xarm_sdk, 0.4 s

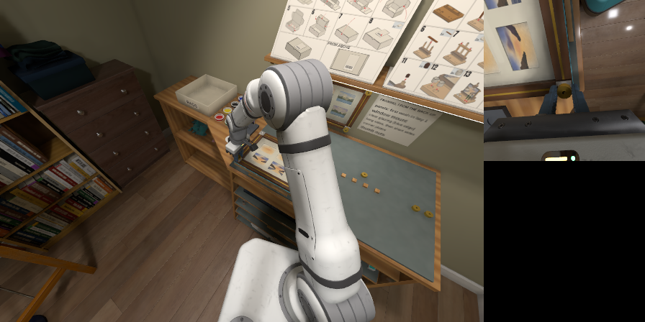R 500 348 886, 7 2 -100, -93 36 -5, 25. Base. Camera -4 173 1526, 59 19 -78, 30 -95 0
arm.set_servo_cartesian([499.6, 347.8, 885.6, -176.9, 2.6, -110.8])
arm.set_gripper_position(191)
base.move(0.0, 0.0, 0.0)

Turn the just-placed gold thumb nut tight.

arm.set_servo_cartesian([499.7, 347.8, 885.3, -180.7, 4.3, -165.8])
arm.set_gripper_position(120)
base.move(0.1, 0.0, 0.0)
